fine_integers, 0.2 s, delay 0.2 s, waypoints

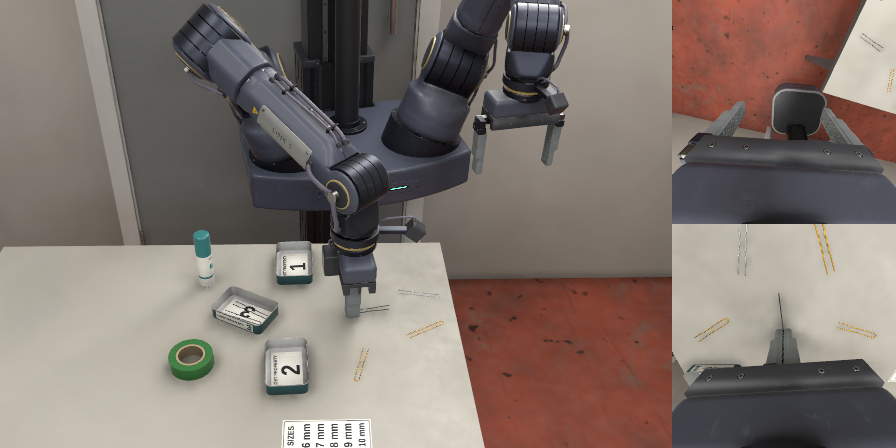R 566 -131 14, 0 -1 -100, 100 -8 0, 1. L 434 166 158, 0 0 -100, 0 -100 0, 110. Camera 1392 -342 785, -79 18 -58, 22 98 0
56573,-13068,1358,23044,21241,-82,71,43413,16589,15793,-31413,0,28,11000

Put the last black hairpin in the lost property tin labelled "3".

55560,-16758,5377,24263,19641,30,0,43488,16583,15778,-31412,0,16,11000
